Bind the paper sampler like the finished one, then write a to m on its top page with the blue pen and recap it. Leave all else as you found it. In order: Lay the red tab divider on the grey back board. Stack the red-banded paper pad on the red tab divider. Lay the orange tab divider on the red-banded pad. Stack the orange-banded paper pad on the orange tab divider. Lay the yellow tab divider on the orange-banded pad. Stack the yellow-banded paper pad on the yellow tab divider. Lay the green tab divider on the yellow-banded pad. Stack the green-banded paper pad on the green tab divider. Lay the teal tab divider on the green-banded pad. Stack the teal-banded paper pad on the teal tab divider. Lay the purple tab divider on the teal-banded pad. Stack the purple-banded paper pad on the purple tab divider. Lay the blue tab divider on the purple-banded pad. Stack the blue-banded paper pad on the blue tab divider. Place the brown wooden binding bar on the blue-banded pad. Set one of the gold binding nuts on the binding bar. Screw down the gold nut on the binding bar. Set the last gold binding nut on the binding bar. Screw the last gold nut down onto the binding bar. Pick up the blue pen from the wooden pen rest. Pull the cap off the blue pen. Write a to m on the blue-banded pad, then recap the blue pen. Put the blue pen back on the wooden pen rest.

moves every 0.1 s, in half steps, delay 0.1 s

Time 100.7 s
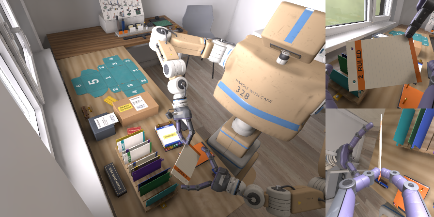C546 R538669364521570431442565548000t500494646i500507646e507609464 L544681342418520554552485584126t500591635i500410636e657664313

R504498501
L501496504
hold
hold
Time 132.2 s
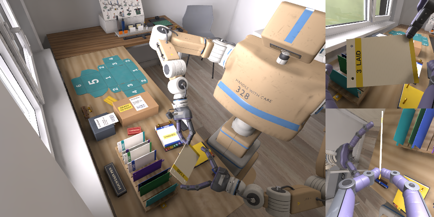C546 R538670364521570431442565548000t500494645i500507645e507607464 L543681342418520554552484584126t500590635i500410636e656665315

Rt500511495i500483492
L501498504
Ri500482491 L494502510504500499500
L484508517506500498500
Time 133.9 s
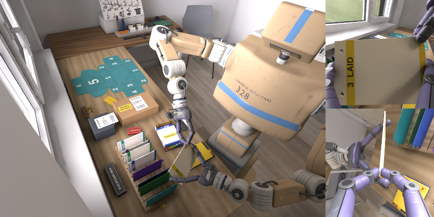C546 R538670364521570431442565548000t500493646i500507646e507608464 L534684349419518556552479583126t500583641i500416641e647666320

Lt500493503i500512505
hold
Lt500493503
hold
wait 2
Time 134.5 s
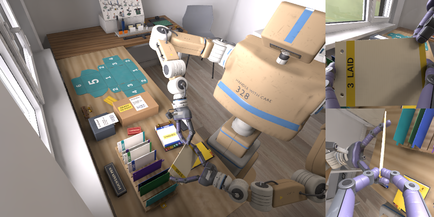C546 R538670364521570431442565548000t500493646i500507646e507608464 L534684349419517556552479583126t500581641i500418641e646666320

hold
hold
L504498501
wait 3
Lt500487506i500523508
Lt500475508i500541509
Lt500470509i500549509
Lt500469508i500550508
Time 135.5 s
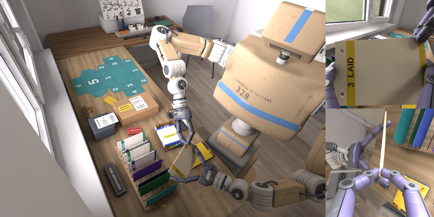C546 R538670364521570431442565548000t500493646i500507646e507608464 L534684349419517556552479583126t500579642i500420642e647666320

hold
Lt500470508
Rt500509495i500487494
Rt500503498i500495498
Rt500499500i500501500
Rt500497500i500503500
Rt500496500i500505500
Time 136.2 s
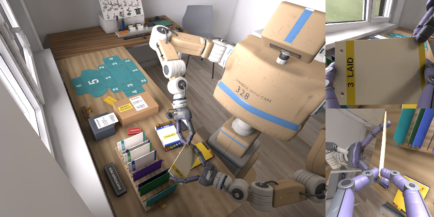C546 R538670364521570431442565548001t500491646i500509646e507608464 L534684349419517556552479583126t500579642i500419642e647666320

Rt500493500i500507500
Ri500505501
hold
Rt500499500
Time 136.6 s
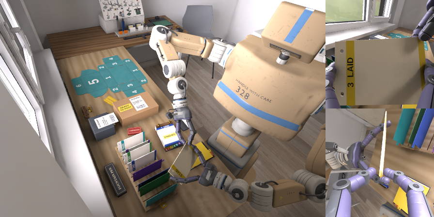C546 R538670364521570431442565548014t500484646i500514646e507608464 L534684349419517556552479583126t500579642i500419642e647666320

hold
R502496501
R500488508
R494482516501500502500t500501500i500499500 L507498502
R476486519505506505500t500505498i500493497e505482509 L522508513496506495500
R453494517513512509500t500503500i500497500e506474500 L542520524493514490500
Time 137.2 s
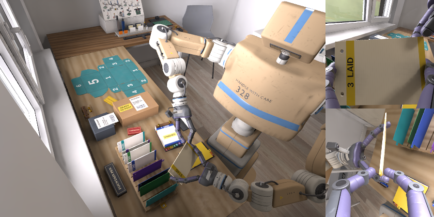C546 R537668366521570431442565548014t500484646i500515647e507607466 L534684349419517556552479583126t500579642i500419642e647667320

R431516507523518514500t500506498i500491497e508472471 L565532538491522484500e519490480
R415538495533522520500t500498501i500502501 L585546551488528478500e523490479
R420554481538526525500t500504499i500493498 L590550556483530476500e516488481
R438564470540526530500t500498502i500504502 L589550560478532475500e506484484
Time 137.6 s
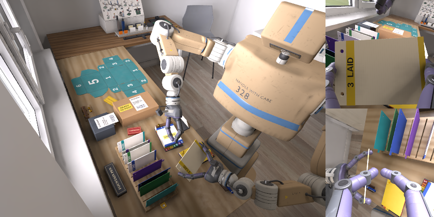C546 R522672368506581442443551565003t500489645i500508645e509601461 L547692358430531565561478576126t500579642i500419642e652666317

R479568454539524535500t500499501 L586546561470532475500
R521564442535518536500 L578542557460532476500
R558552434527512536500 L567538554453532480500
R577540435516508535500 L555532549448530485500
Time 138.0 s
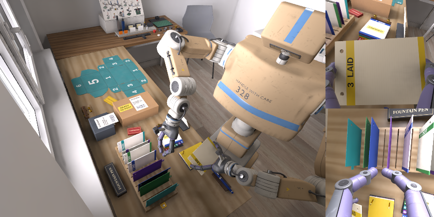C546 R515687359478592467447517583007t500488646i500511647e520600430 L566704370454556568573481565126t500579642i500419642e652663314

R561532450507504525500 L545526543445528490500
R531530469504502513500 L537522535446524494500
R509520489502500506500 L522526525463516496500
L510526512483508499500
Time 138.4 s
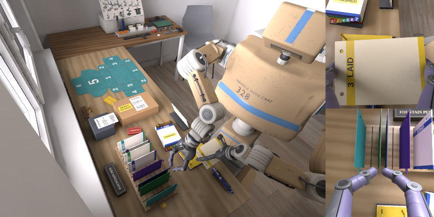C546 R526695348461589477449500586008t500487646i500512647e539606409 L577711379471583548584499554126t500579642i500419642e640657317

R502498501 L505516505494504500500
Li500551509
L501498502
hold
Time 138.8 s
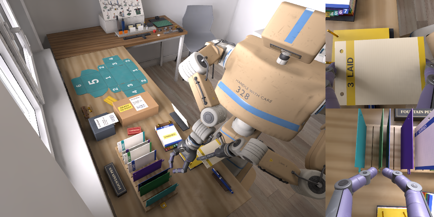C546 R526696347460589476449500586008t500487646i500512647e540607408 L578716380473586543586502550126t500579642i500420642e638657319

hold
hold
hold
R499498504 L499498502
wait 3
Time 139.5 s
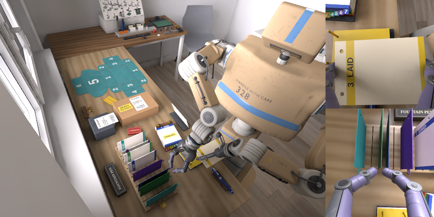C546 R526696348460589476449500586008t500487646i500512647e539607408 L577716380473586543586502550126t500579642i500419642e638657319

R496506499 L487496520496500499500
R489516497 L470496535491500496500
R484524496498500501500 L451498534488500495500
R484528496 L442500524489500497500
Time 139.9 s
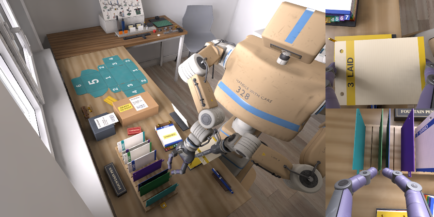C546 R524700347460588476449500586008t500487646i500512647e539610407 L571716385476589538587502550126t500579642i500419642e629654326

R487522497e493534498 L446502509
R495514497 L458506497498500499500
R498506501 L474510495498500501500
Rt500505500i500496500 L489510497
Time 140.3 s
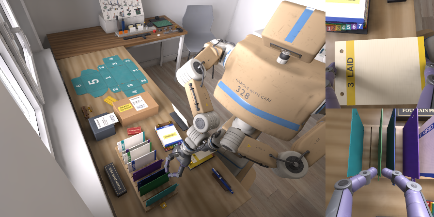C546 R522703346460588476449500586007t500487646i500510646e538614407 L562717386477591536587502550126t500579642i500419642e623651332

L498510499
Rt500505500i500497501 L500510500
Ri500499501 L502510501
Rt500511495i500486493 L502508501
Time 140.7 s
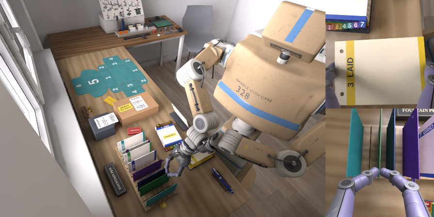C546 R522703346460588476449500586000t500491647i500507646e538614407 L561720385476590535587503550126t500579642i500419642e622652333

Rt500521488i500472482 L502508499
Rt500528482i500462471 L502508499
Rt500526482 L502504501
Rt500526483 L502500501
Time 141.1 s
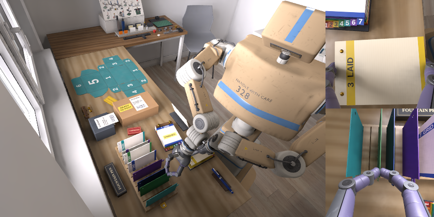C546 R522704346460588476449500586000t500494645i500505645e538614407 L561723385476590535587503550126t500579642i500419642e623653333

Ri500463473
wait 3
L501502502
L501508502t500478507i500539509
L502512501499498498500t500493503i500513505
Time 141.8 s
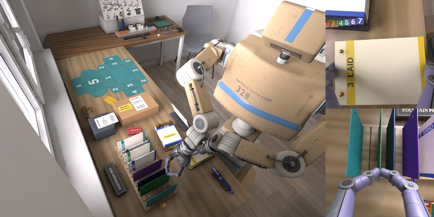C546 R522704346460588476449500586000t500494645i500505645e538614407 L561723385476590535587503550126t500579642i500419642e623653333

L502512499t500501499i500499499
Lt500503498i500497498
L502500501t500504497i500496497
Lt500510493i500491494
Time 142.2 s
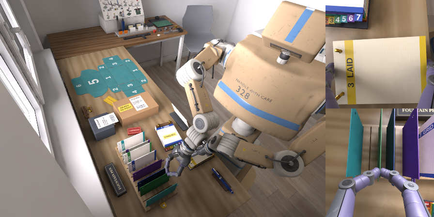C546 R522704346460588476449500586000t500494645i500505645e538614407 L561726385477591535586503551126t500583640i500416640e623654334

Lt500509494i500491494
Lt500506497i500496498
R502496501 L500494500t500501500
R502486501 L500478500
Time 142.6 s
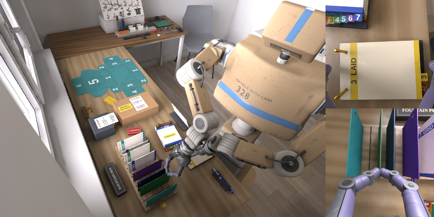C546 R522703346460588476449500586000t500494645i500506645e538614407 L561726385477591535586503551126t500592635i500409635e623654334

R502470501t500523486i500465475 L502458499502500501500t500499501
R507442504t500518490i500472482 L500440492507496504500
R512418507t500512495i500480489 L494432479516490506500
R517396510t500512494i500479488 L485436461532482510500e540498443
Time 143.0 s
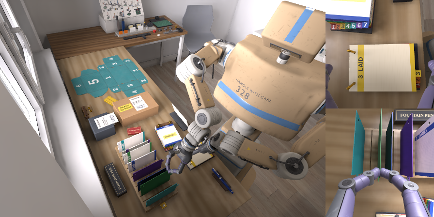C546 R523695346460588475449501586000t500494645i500506645e538610408 L560716384474589538585503553126t500591636i500410636e623652332

R518390514498498499500t500516492i500475486 L480446443546478514500
R508398512487494489500t500519489i500472482 L476446430549474520500
R493418512475488476500t500522487i500469479 L476444428548472524500
R487442527463482465500t500524485i500465475 L475442424545470529500
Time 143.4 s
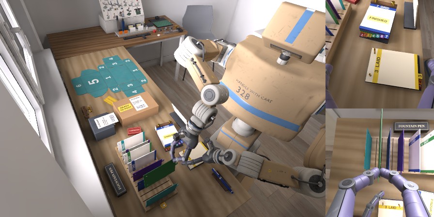C546 R525673348466588468446510584000t500494645i500505645e534596416 L555703371456569557575493566126t500591636i500410636e635655319

R493466543459476456500t500526483i500462471 L477442417542470532500
R521490559465470450500 L477444411540470532500
R546506568473462449500t500526484 L478446405536468533500
R559510556479462456500 L483454417528472532500
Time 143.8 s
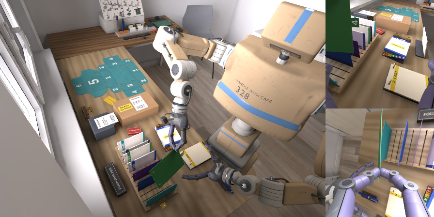C546 R527668357503582442442548565000t500494645i500505645e513600446 L549690353430538561561486578126t500591636i500410636e652662314

R558508538485466467500 L491466436520478526500
R538506518491480482500 L496482462513488515500
R514502504496492493500
R504498501t500521488i500468478
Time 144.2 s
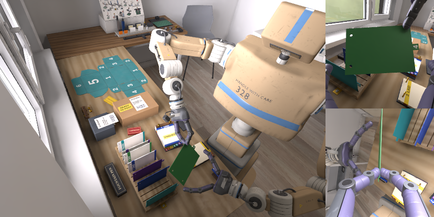C546 R537670364530573438441565548000t500494645i500505645e507611461 L546684341419519555553484584126t500591636i500410636e658667315

Rt500515493i500476486
Rt500511495i500481490
hold
R504500501
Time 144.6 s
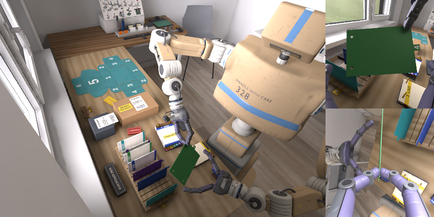C546 R538670364530573438442565548000t500493646i500505646e507611462 L546684341419519555553484584126t500591636i500410636e658667315

R504500499
hold
hold
hold
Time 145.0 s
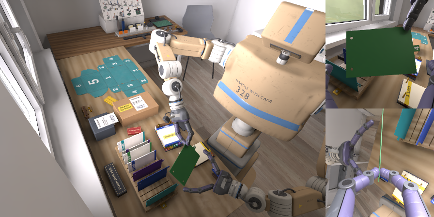C546 R538670363530573438442565548000t500493646i500506646e507611461 L546684341419519555553484584126t500591636i500410636e658667315

L494502510502500499500
L482508517505502496500
R502498501 L470514527507504496500
L463514531507504496500
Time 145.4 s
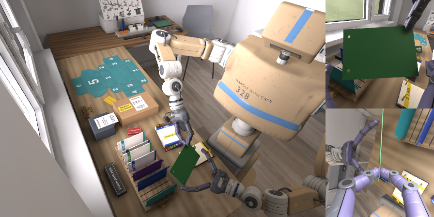C546 R538670363530573438442565548000t500493646i500506646e507611461 L543686343420519556553481582126t500591636i500410636e656667316

L470510525505502496500
L480504518
L493500510
hold
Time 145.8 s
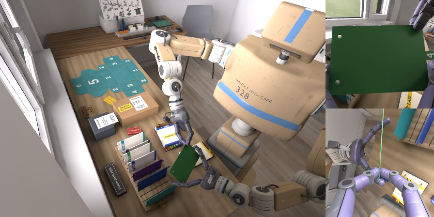C546 R538670364530573438442565548000t500493646i500505646e507611461 L537688348421519558554477581126t500591636i500410636e647666320

hold
L502496499t500494505i500506505
Lt500488508i500512508
Lt500487508i500513508
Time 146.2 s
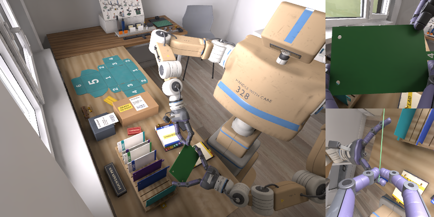C546 R538670364530573438442565548000t500493646i500505646e507611461 L537688348421519558554478581126t500588638i500412638e647666320

Lt500492504i500507504
Lt500498500i500505502
Lt500496501i500511504
Lt500494502i500514505
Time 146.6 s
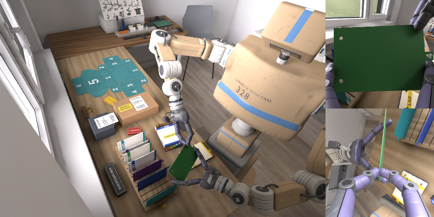C546 R538670364530573438442565548000t500493646i500505646e507611461 L537688348421519558554478581126t500583641i500417641e647666320

Lt500493503
Lt500492504i500511505
hold
hold
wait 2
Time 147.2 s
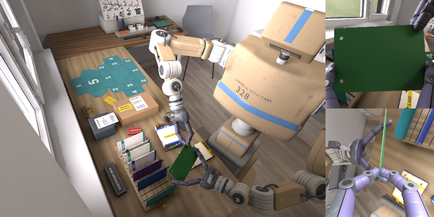C546 R538670364530573438442565548000t500493646i500505646e507611461 L537688348421519558554478581126t500582641i500418641e647666320

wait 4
Lt500485506i500524508
Lt500481507i500530509
Lt500480507i500531509
Lt500480507i500532509
Lt500479507i500533509
Lt500478507i500535509
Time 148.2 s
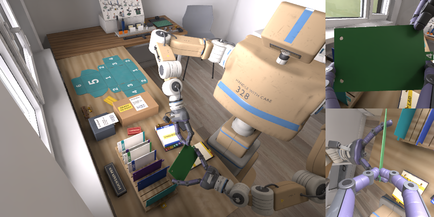C546 R538670364530573438442565548000t500493646i500505646e507611461 L537688348421519558554478581126t500580642i500419642e647666320

Rt500509496i500485493 Lt500478507i500537509
Rt500503499i500495498 Lt500477507i500538509
Rt500499500i500501500 Lt500476507i500540509
Rt500497500i500503500 Lt500475508i500541510
Rt500495500i500505500 Lt500474508i500543509
Rt500493499i500508500 Lt500473508i500544509
Lt500472508i500546509
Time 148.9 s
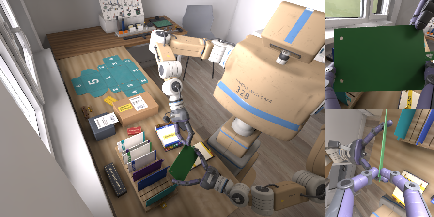C546 R538670364530573438442565548002t500489646i500508646e507611461 L537688348421519558554478581126t500580642i500419642e647666320

Rt500497500 Lt500471508i500547509
Lt500470508i500549509
hold
R502496501i500500501
R499486511 L504496499
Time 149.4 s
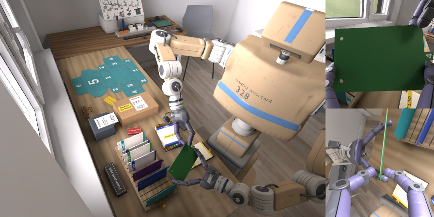C546 R538670364530573438442565548014t500484646i500515646e507611461 L537688348421519558554478581126t500579642i500419642e647666320

R491478519502502501500t500503500i500497501 L505498503498502499500
R475492528509510510500t500506498i500493497 L514504515490508494500
R459514532517518522500t500503500i500497500e506470498 L529512529482514488500
R451540534522524533500t500505498i500492497 L546522545471522479500e498472480
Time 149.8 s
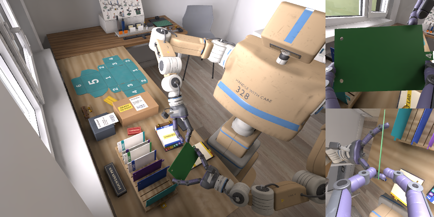C546 R534668367526575440441562552010t500487646i500513647e507609464 L538689350423522560556479580126t500579642i500419642e647666319

R445556534526528542500t500499501i500501501 L562532558461528473500e492464477
R442564537527530546500 L572538563457530473500e485464483
R441566543526530549500 L577542566455532473500
R442564552523528552500i500502501 L583544566454532476500
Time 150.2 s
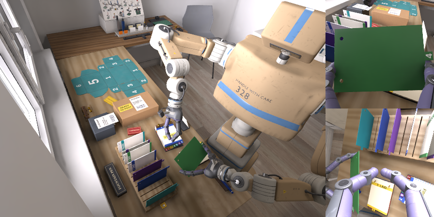C546 R521680375492588453440534573005t500489646i500510646e509604457 L550697361441550563567488573126t500579642i500419642e647660315

R444562553518524551500 L587544565454530476500
R454552538513516538500 L588542563457530479500
R466542520509510525500 L584542555460528482500
R484524509 L558540538472520489500t500470508i500550509
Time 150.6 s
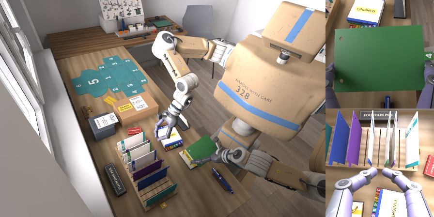C546 R508693385456584468447504585007t500488646i500512647e512606443 L569708375465578551581498558126t500579642i500419642e641656316

R497506503501502504500 L530532519488510493500
L513518509
R504498499
L502498501500500500500
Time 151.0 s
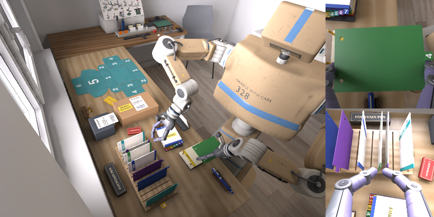C546 R505697386451582471449500586008t500488646i500512647e512609440 L578716380474586543586501551126t500579642i500419642e638657319

hold
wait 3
R502494499
hold
hold
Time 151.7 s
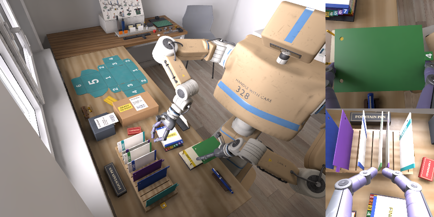C546 R505697386451582471449500586008t500488646i500512647e512609440 L578716380474586543586500551126t500579642i500419642e638657319

hold
R498506499 L492498508496500499500
R490516494499500502500 L480498516493500498500
R483522492 L464498512493500498500
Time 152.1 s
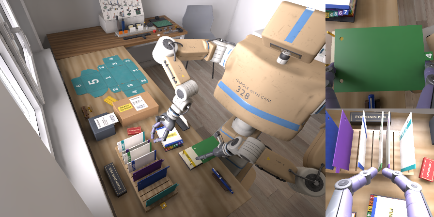C546 R505698385451582471449500586008t500488646i500512647e512609440 L576716381475587541586501550126t500579642i500419642e637657320

R483524492 L452500505493500498500
R486520494 L453504496
R493512496 L460506490
R499504498 L476510490
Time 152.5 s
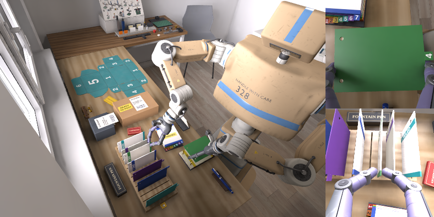C546 R501703383450582471449500586006t500488646i500510646e512614440 L565717381477589538586501550126t500579642i500419642e627653327

Rt500505500i500496501 L490510494
L499510496
Rt500505500i500496500 L502510499
Rt500501499i500498499 L502508501
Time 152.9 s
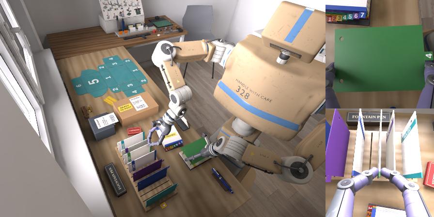C546 R500703383450581471449500586000t500491647i500508647e512614440 L564720380476589538586501550126t500579642i500419642e626654328

Rt500511494i500483491 L502508501
Rt500521487i500469480 L502510499
Rt500528482i500462471 L502510499
Rt500527483i500463472
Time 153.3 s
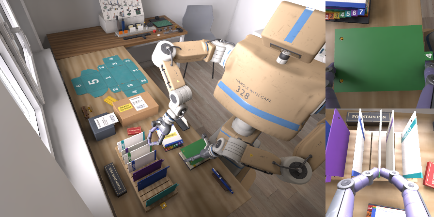C546 R500703383450582471449500586000t500493645i500506646e512614440 L563722380476589538586501550126t500579642i500419642e627654329

Rt500526484i500463473
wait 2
L502500501
L502502501498500499500t500478507i500538509
Lt500493503i500513505
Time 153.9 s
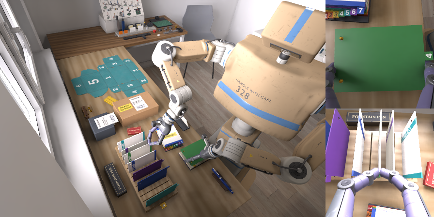C546 R500703383450582471449500586000t500493645i500506645e512614440 L563723381476589538586501550126t500579642i500419642e627655329

Lt500501499i500499499
Lt500503498i500497498
Lt500504497i500496497
Lt500510493i500491494
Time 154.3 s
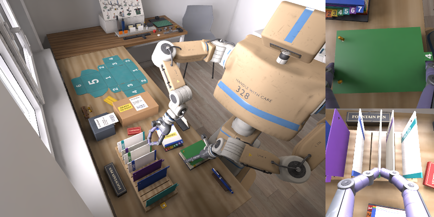C546 R500703383450582471449500586000t500493645i500506645e512614440 L563724381477590537586501550126t500583640i500416640e626655330

Lt500509494i500490494
Lt500505497i500496498
hold
Lt500499501
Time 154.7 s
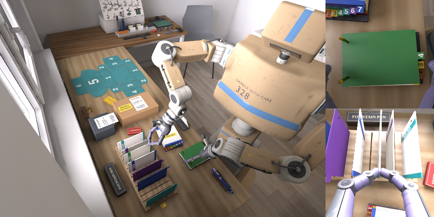C546 R500703383450582471449500586000t500493645i500506645e512614440 L563724381477590537586501550126t500591635i500409635e626655330

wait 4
R502496501 L502496499
R502486501 L504480499e495484491
R504470501t500523486i500466476 L501460498502500501500
R509442504t500518490i500473483 L492444486512494505500
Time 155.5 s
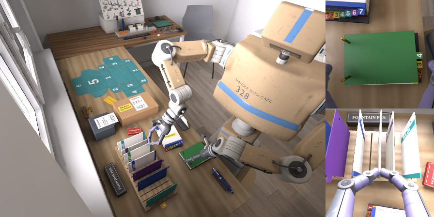C546 R500702384450582471449500586000t500493645i500506645e511614441 L563721380477590538586501550126t500591635i500409636e626653329

R514416504t500512494i500481490e507442510 L482436472522486511500
R519394507i500480490e516418512 L471434456531480516500
R526386505499498498500t500516492i500476486e524406518 L465438443539474520500
R540402487490492488500t500519490i500472483e513430538 L463440434542472524500
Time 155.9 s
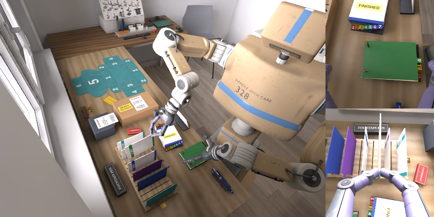C546 R503683385451582470449501586000t500493645i500506646e513602443 L558707373464579550580499560126t500591635i500409636e631652321

R554430464479484477500t500521488i500469479 L465442435540474526500
R570454445471474464500t500524486i500465476 L467442432541472528500
R582476438469468455500t500526484i500462472 L470442429539472529500
R591488439467466449500 L473440426538472531500
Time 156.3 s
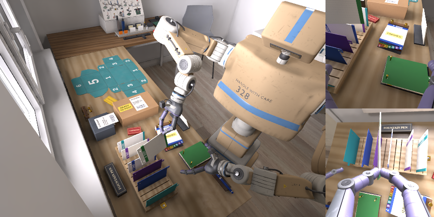C546 R519670374478583448439530573000t500493645i500506646e512596456 L549693357437549560565491575126t500591635i500409636e647659314

R593494447468466447500 L476440428538472531500
R580498461473470454500 L483448438531476529500
R561498475478478465500 L489464453522482521500
R538498487486486479500 L495478474514488513500
